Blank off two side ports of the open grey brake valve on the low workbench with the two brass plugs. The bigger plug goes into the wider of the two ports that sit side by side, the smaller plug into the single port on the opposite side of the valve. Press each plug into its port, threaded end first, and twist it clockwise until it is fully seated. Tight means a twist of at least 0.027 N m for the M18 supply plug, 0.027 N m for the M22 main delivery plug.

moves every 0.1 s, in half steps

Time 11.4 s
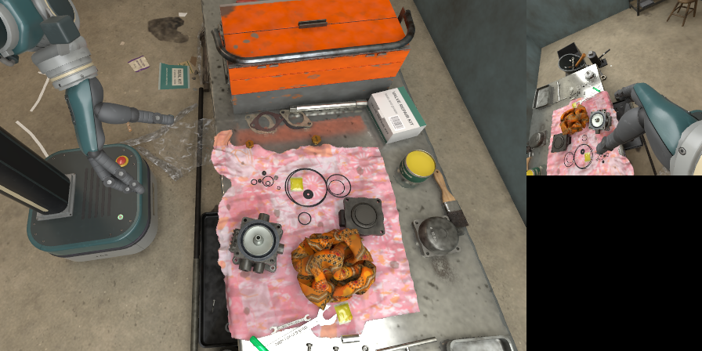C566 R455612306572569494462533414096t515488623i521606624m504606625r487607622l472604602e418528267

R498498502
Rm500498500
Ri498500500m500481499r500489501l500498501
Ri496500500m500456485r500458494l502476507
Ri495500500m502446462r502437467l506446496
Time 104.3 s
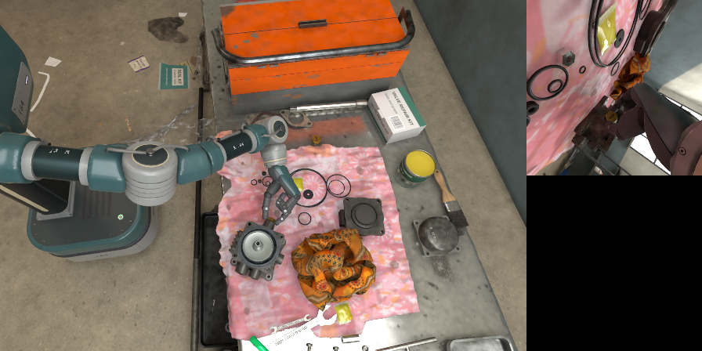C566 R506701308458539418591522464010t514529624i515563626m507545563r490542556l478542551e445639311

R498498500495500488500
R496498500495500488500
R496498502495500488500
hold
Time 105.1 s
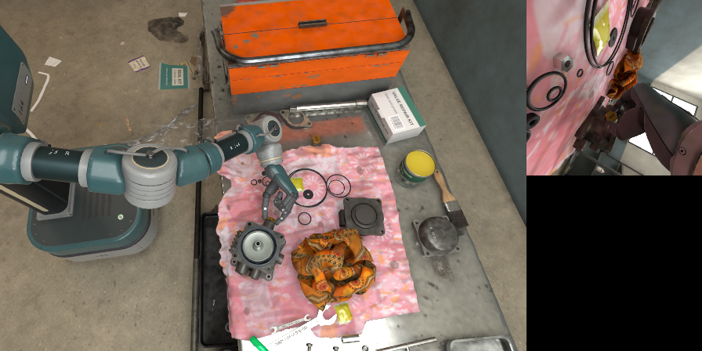C566 R506701308463541417593510463010t515529624i515562625m507545563r490543556l478542551e445639310

R498498500499500488500
R498498500499500488500
R498496500497502486500
R498496502497500486500
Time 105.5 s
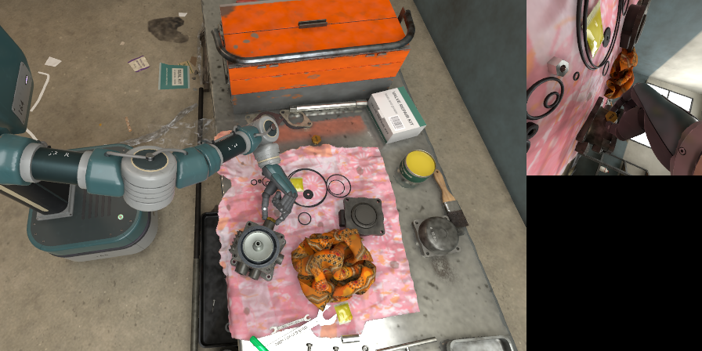C566 R506701308466543416593501463010t514529624i515562625m507545563r490543556l478542551e445639309

R496498502497500488500
R496496500497500488500
R498498500498500490500
R498498500500500494500
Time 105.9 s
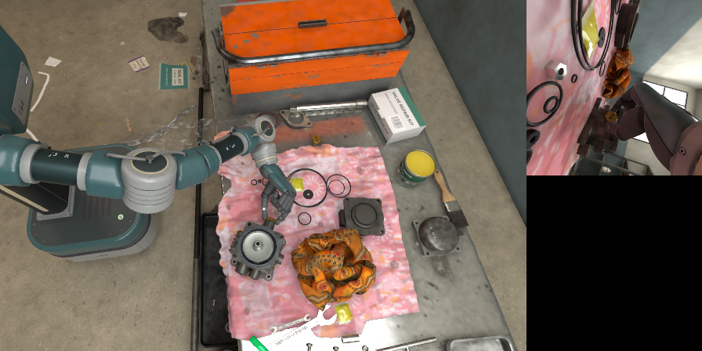C566 R506701308469544416593494463010t513529624i515563625m507545563r490543556l478542551e445639308

R498498502500500494500t507514496
hold
R498498500498500496500
R498498500500500494500
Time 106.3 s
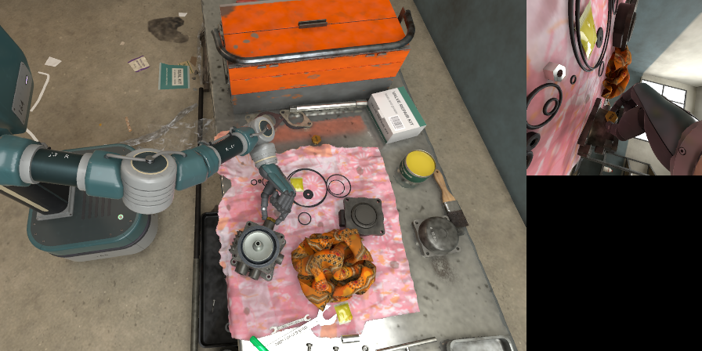C566 R506701308471545416593492463010t513529624i515563625m507545563r490543556l478542551e445639307

R498498500500500494500
R498498500500500502500
hold
hold
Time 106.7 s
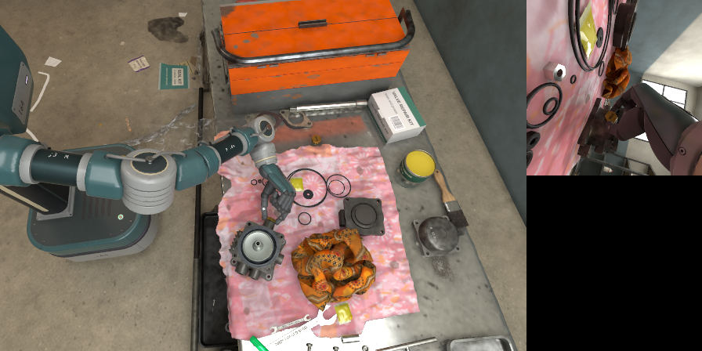C566 R506701308470545416593492463010t513529624i515563625m507545563r490543556l478542551e445639307

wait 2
Rt505510498i501490497
Rt501503499i500497499
Rt500499500i500501500
Rt500499500i500501500
Rt500498500i500501500
Rt500498500i500502500
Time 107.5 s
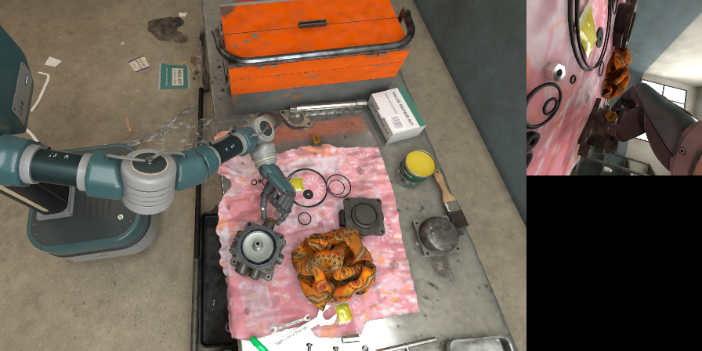C566 R506701308470545416593492463013t513527624i515565626m507545563r490543556l478542551e445639307

Rt501494500i500507500m500500502r500499502l500499501
Rt501491500i500510499m500499506l500498504
Ri500508500r500498506l501497504
Rt501497500m499500506r500499504l501499505
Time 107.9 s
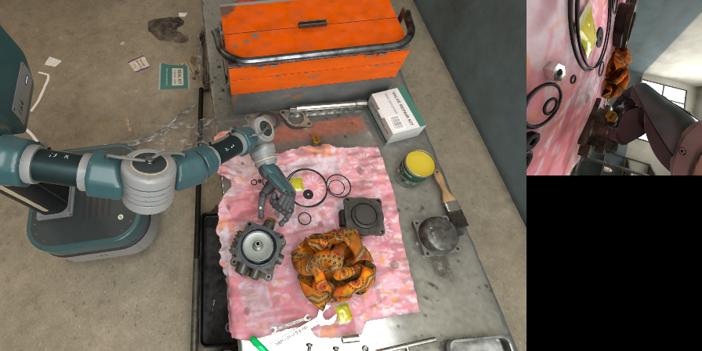C566 R506701308470545416593492463027t514518624i515575625m507544568r490541561l478539555e445639307

Rm499500505
Rm500499505r500500502l500500503
Rr500500502
Rr500500502l500500502
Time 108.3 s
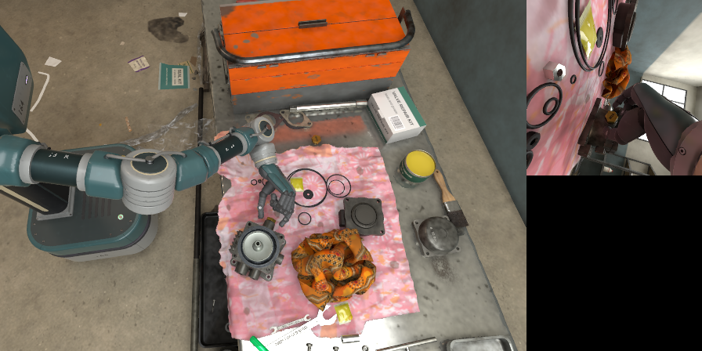C566 R506701308470545416593492463026t515518624i515576626m507543574r490541563l478539558e445639307

R500496506r500500502
R509488526r500500502l501500501
R518478545500496500500
R523472561504484502500
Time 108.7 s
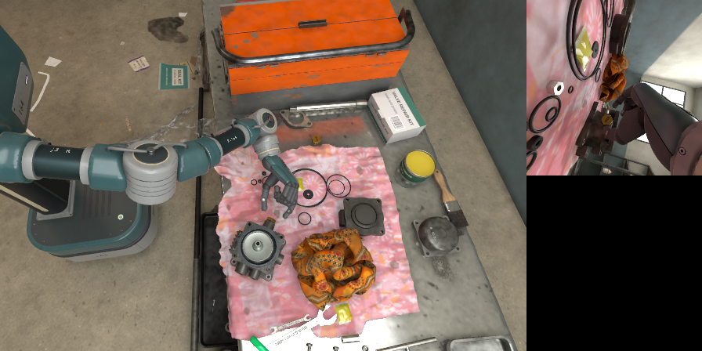C566 R509698314472545415594492465026t515518624i515576626m507543574r490541565l479539559e445639312

R525470565510472506500
R525472561512466507500
R523478557514464507500
R520482553514464507500e503474486
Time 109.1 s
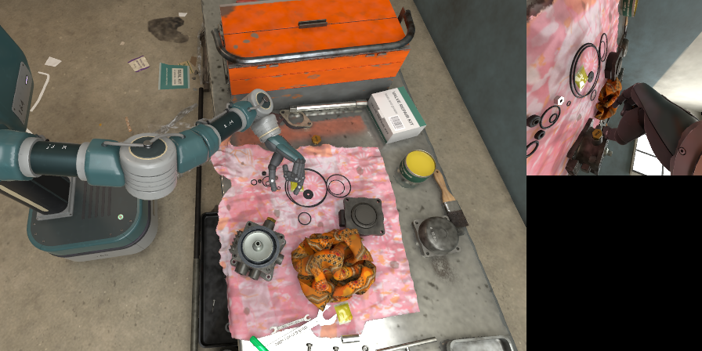C566 R515694327491553415599500489026t515518624i515576626m507543574r490541565l479539559e446634312

R520484551514464507500e503472488
R520486549514464507500
R520488549514462507500
R520490547512462507500
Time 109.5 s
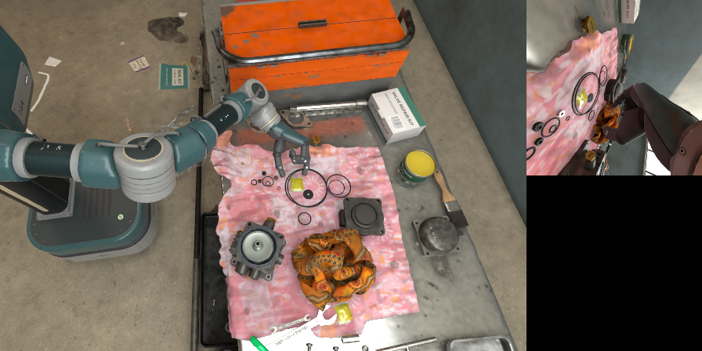C566 R520692338510561421598506517026t515518624i515576626m507543574r490541565l479539559e447629309

R520490545512464507500
R520492545514464507500
R520494545514464507500
R520496543514464507500
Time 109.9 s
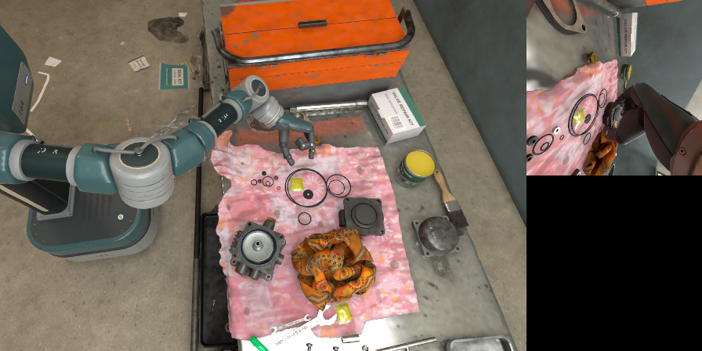C566 R526691348525569432590509542026t515518624i515576626m507543574r490541565l479539559e447627306

R520498545514464507500
R520500543514464507500e500496494
R520502543514464507500
R520502541514464505500
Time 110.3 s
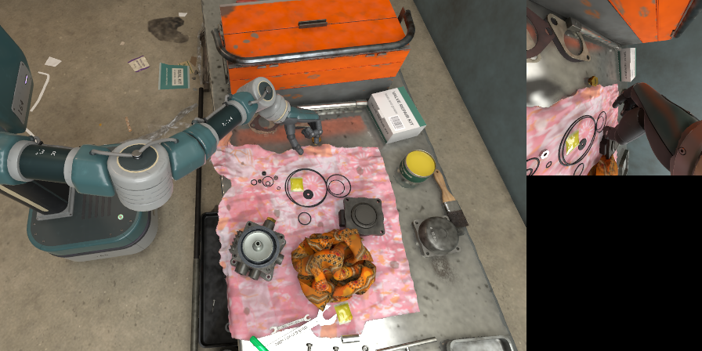C566 R531692358537577448575508565026t515518624i515576626m507543574r490541565l479539559e447626304

R520508541514464507500
R520510539514464507500
R520512539514462507500
R520516537514462507500
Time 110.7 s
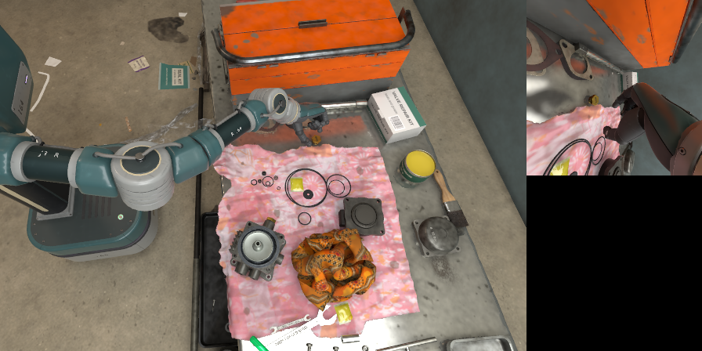C566 R536695367543584467554505584026t515518624i515576626m507543574r490541565l479539559e446629305

R518520535512464507500
R515522529510470506500
R511524522508476504500
R505524514506484502500
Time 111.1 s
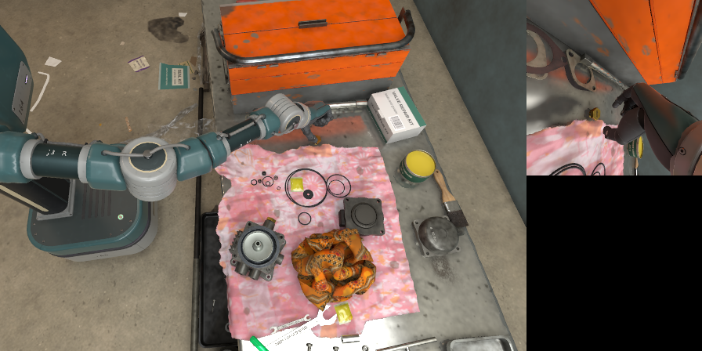C566 R539699373544588481538500593026t515518624i515576626m507543574r490541565l479539559e446636312

R500522508
R498514504
hold
hold
hold
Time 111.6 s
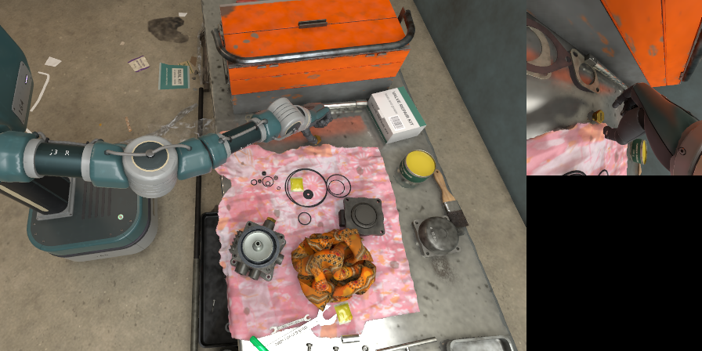C566 R539702374545588484535499594026t515518624i515576626m507543574r490541565l479539559e445639314

hold
R498496500
R496496500
R496496500
hold
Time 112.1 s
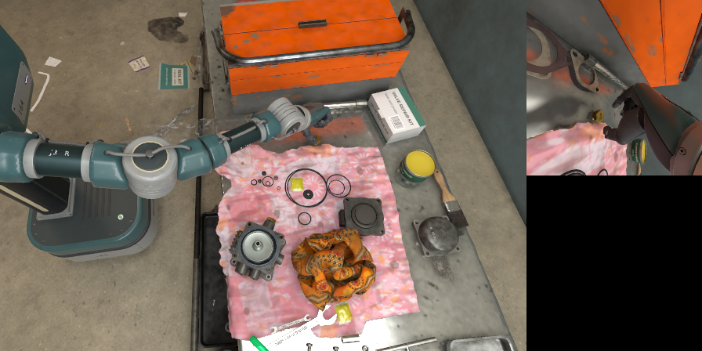C566 R539702374545588484535499594026t515518624i515576626m507543574r490541565l479539559e445639314

hold
R498500500500498500500i500499500
R498508500500496500500t501502500i500497499
R500520500500492500500t501506500i501492499m500500499r500500499l500500499
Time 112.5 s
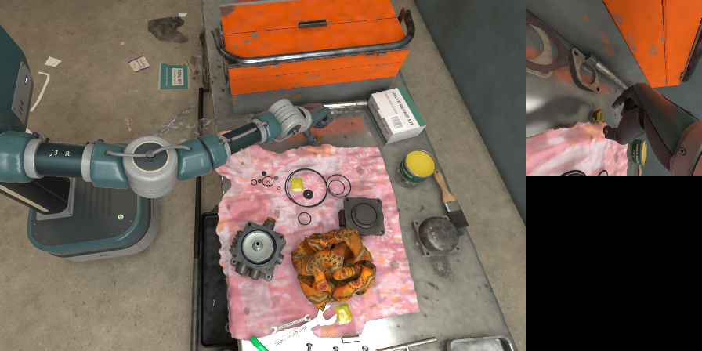C566 R539703374545588485533499594024t515519624i515573625m507543574r490541565l479539559e445640314

R500528500500492500500t500501500i500498500m499500500r500500501l500499500
R500532498500492500500t500505499i500495499m500500499r500500499l500500499
R498526500t500499500i500503500m500500501r500500501l500500501
R496518500i500503501
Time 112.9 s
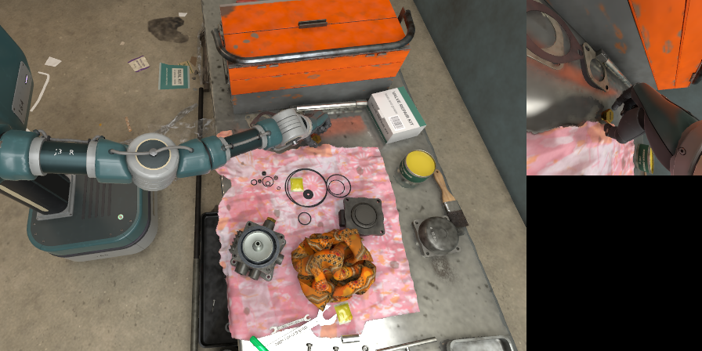C566 R540710374545588488528499596020t515522624i516571625m506543574r490541566l478539559e444645319

R496508500
R498504498
R496502500
R496500502
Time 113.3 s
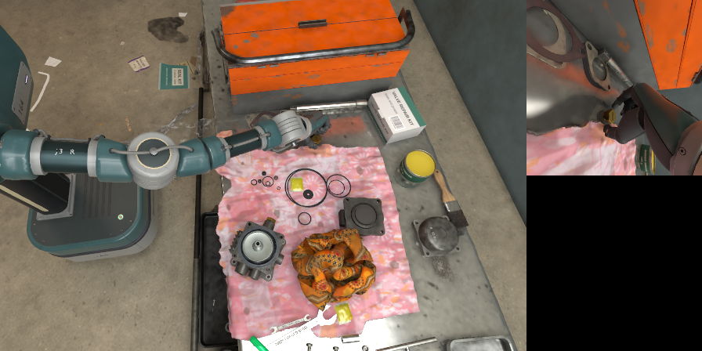C566 R540711374545588487528499596022t515521624i516574626m506543574r490541566l478539560e443645320

R496500500
hold
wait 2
Rt500504500i500493499
hold
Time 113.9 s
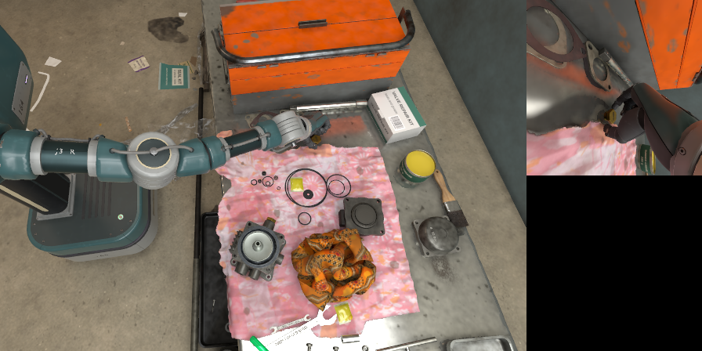C566 R540711374545588487528499596019t515523624i516570625m506543574r490541566l478539560e443646321

Rt500504501
Rt500503500i500496500
Rt500504500
Rt500505500i500497500
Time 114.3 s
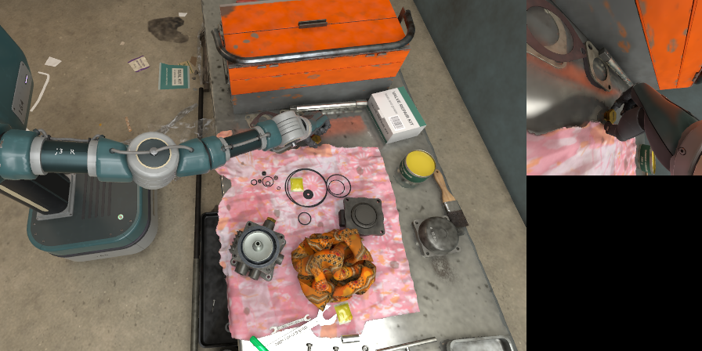C566 R540711374545588487528499596013t515526625i516566625m506543574r490541566l478539560e443646321

Rt500503499l501500499
Rt501508498i501492498m500500498r500500498l501500498
Rt501513496i502487496m500500497r500500497l501500497
Rt501514496i502487496m500500497r500500497
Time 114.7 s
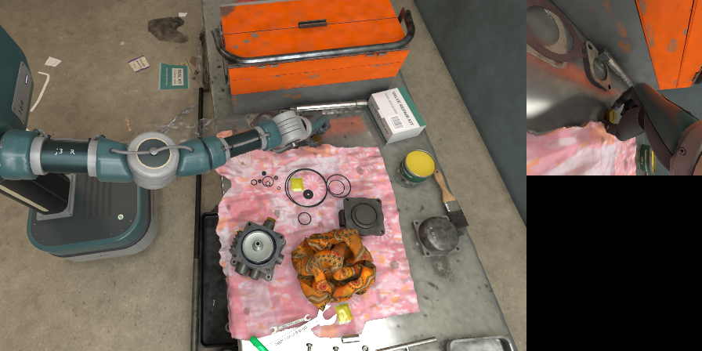C566 R540711374545588487528499596011t515528624i516565625m506543572r490541564l479539558e443646321

Rt501514496i502486496m500500497r500500497l501500497
Rm500500497r500500497
Rm500500497r500500497l501500498
Rm500500497r500500497l500500498
hold
R496494500m500500497r500501497l500501498
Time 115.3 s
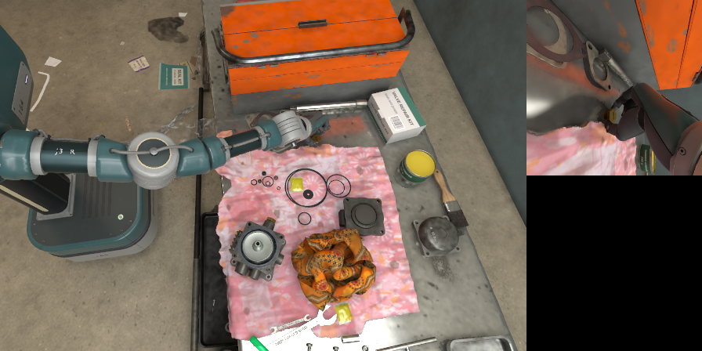C566 R540711374545588487528499596011t515528624i516565625m507543567r490540559l479539554e443646321

R496486500
R496478500m500500497
R498474500m500501498r499501499l500501499
R498476500
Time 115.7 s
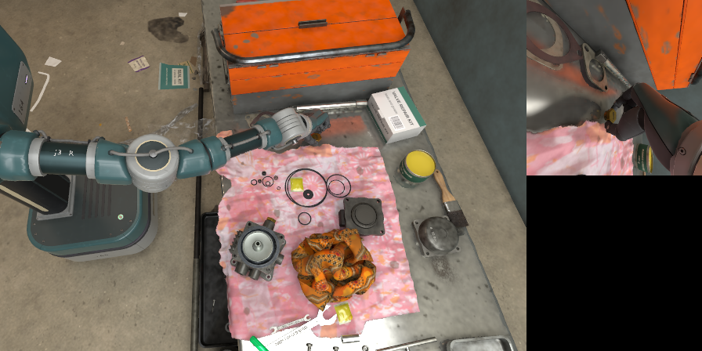C566 R540708374545588487528499596011t516528624i516565625m507544564r490541557l479540552e444644318

R496480502
R496488500i501486496m500501499r500501499l500501499
hold
hold
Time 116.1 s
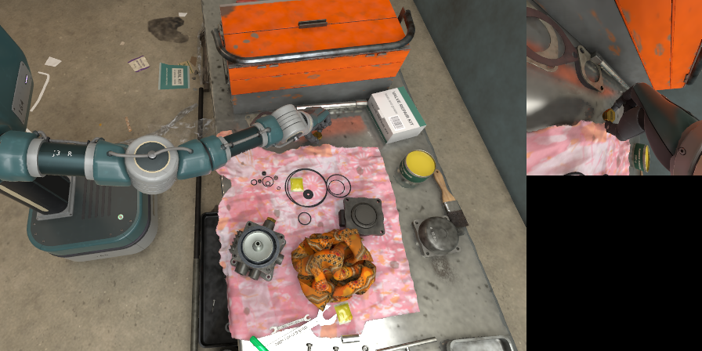C566 R540705374545588487528499596012t516528624i516565625m507545563r490542556l478542551e444643317

hold
R488498503500500502500
R480500503502500506500
R474502501505500512500
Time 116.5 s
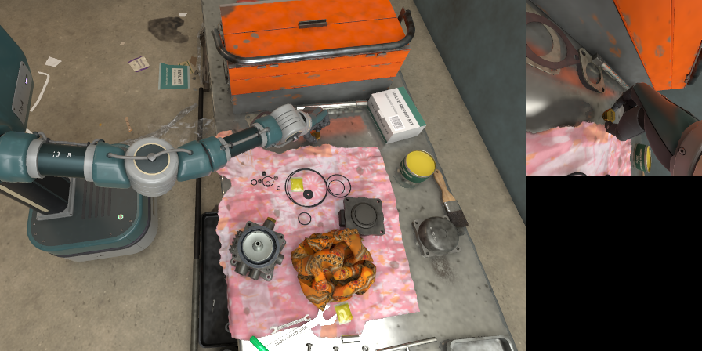C566 R538706374544589488529499596012t516528624i515565625m507545562r490542556l478542551e444643315

R472504501507500516500e502500492
R474508499509500520500e500502502
R478510499509500520500
R484512503
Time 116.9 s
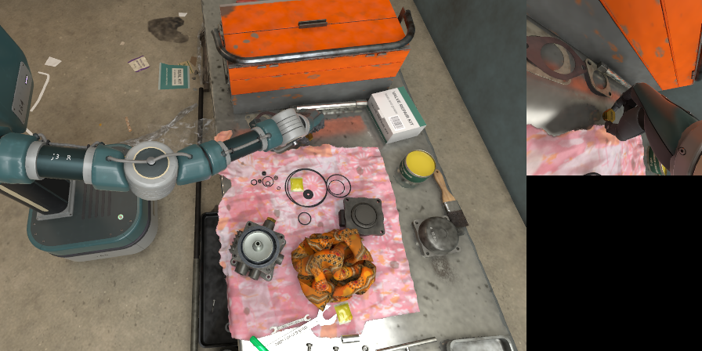C566 R533708374532595493529497596012t516528624i515565625m507545562r490542556l478542551e444643314

R490512502502500504500
R494508500
hold
R496500500
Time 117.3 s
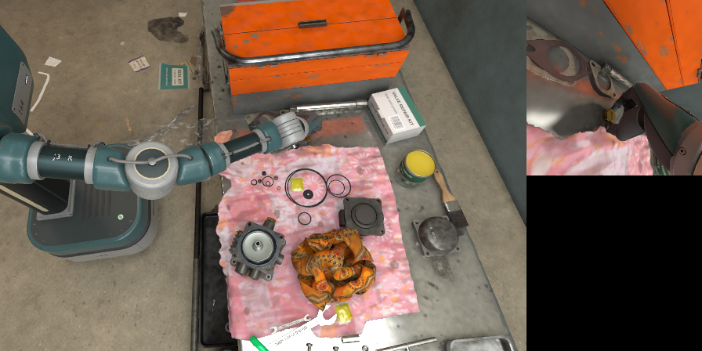C566 R532710374530595494529497596012t516528624i515565625m507545562r490542556l478542551e444644315

hold
hold
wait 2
R498500500
hold
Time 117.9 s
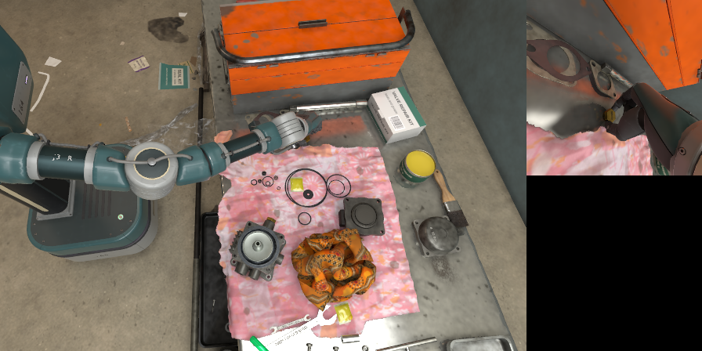C566 R532710374530595494529497596012t515529624i515565625m507545562r490542556l478542551e444645315

hold
Rt500510498i502489497
Rt500503499i501496499
Rt500499500i500501500
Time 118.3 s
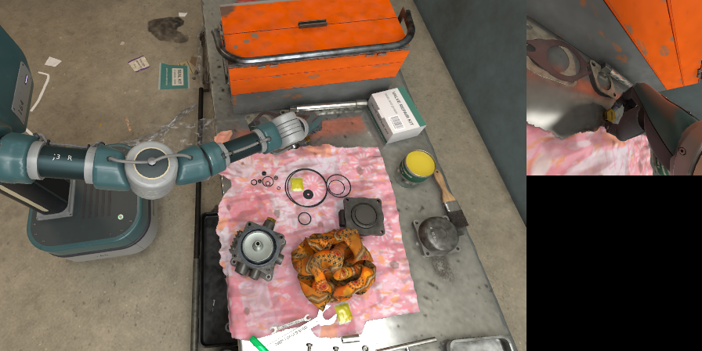C566 R532710374530595494529497596012t515528624i515566625m507545562r490542556l478542551e444645315

R498502498t500499500
Rt501498500i500502500
R496498500t500498500i500502500
R496496502t500496500i500504500
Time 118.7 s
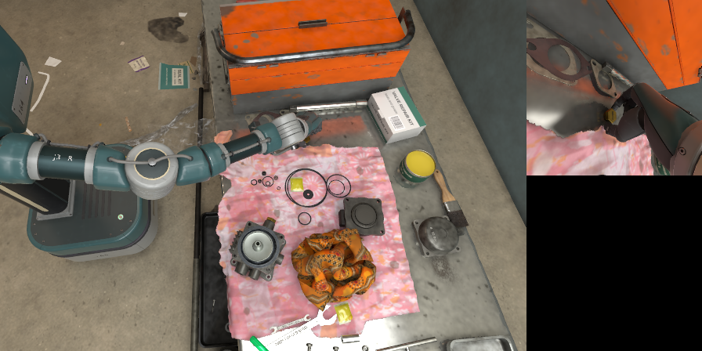C566 R532711374530595494529497596017t515525624i515569625m507545562r490542556l478542551e444645315

Rm500499503r500499502l500499502
Rm500499506r500499504l500499503
Rm500500506r500497505l501498506
R496498500498500498500t500499500m500500506r500499506l500499504
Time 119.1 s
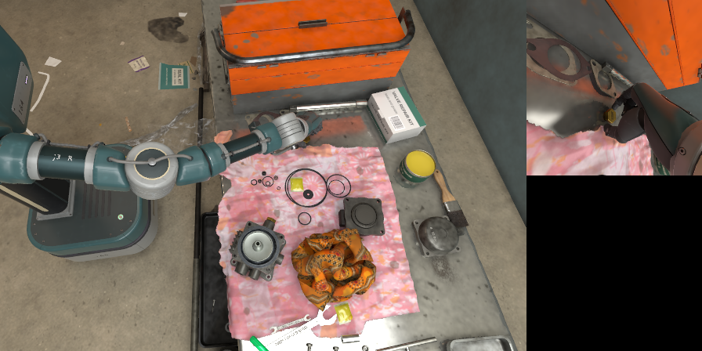C566 R532711374530595494529497596020t515523624i515571625m507544569r490540561l478540556e444645315

R496498502494500490500m500500505l500500503
R494498504491502480500m500500502r500501503l500500502
R490498506489502474500m500500502r500500502
R490500506489500476500r500500502
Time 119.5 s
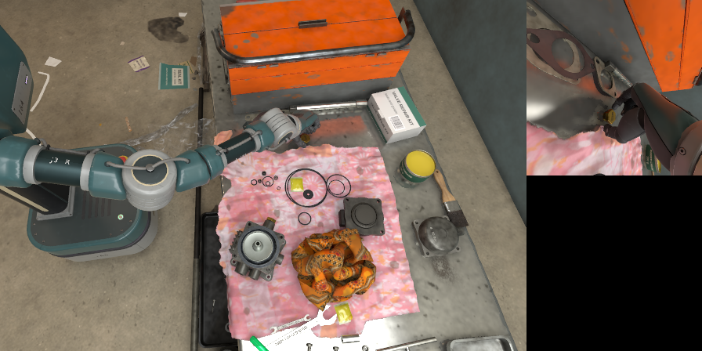C566 R531711374543589487530500596021t515522624i515572625m507544573r490540565l478540558e444643309

R492500506493500486500l501500501
Rm500500501
R496498500500500498500
Rl500499501
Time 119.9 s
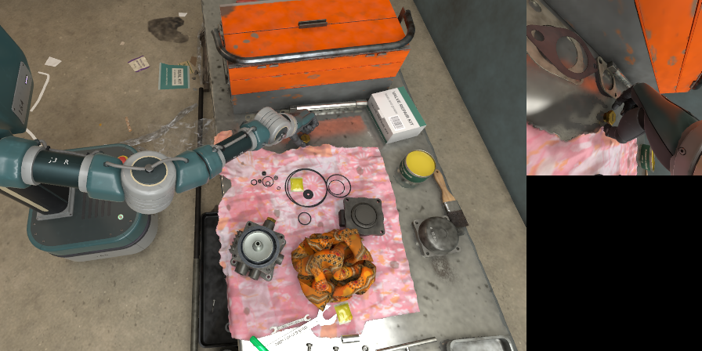C566 R531711375546587486530500595021t515522624i515572625m507544574r490540566l479540559e444642307

hold
Rt500502500i500497500
R498500500t500504500i500495500
Ri500495500
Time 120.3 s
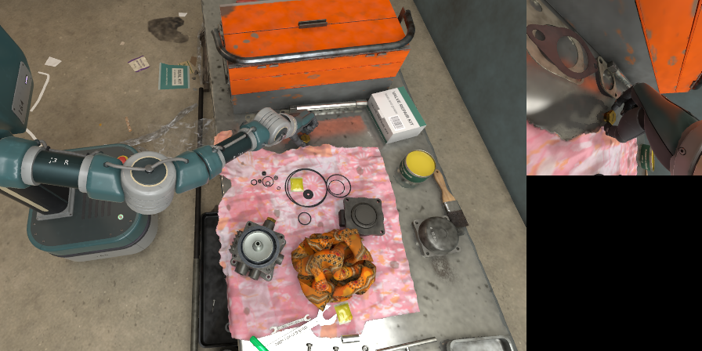C566 R531711374546587486530500596016t515525624i515568625m507544574r490540566l478539560e444642307

R498500500t500503500i500495500
Rt500503500i500495500
Ri500499500
Rt500503499i500495498
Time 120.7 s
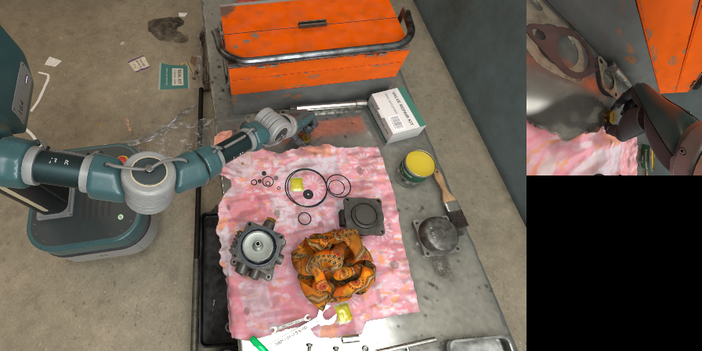C566 R531711374546587486530500596014t515526624i515566626m507544574r490540566l478539560e444642307

Rt501509498i502490497m500500497r500500497l501501498
Rt501513497i502486496
Rm500500497r500500497l501500497
Rt501514496m500500497r500500497l500500498
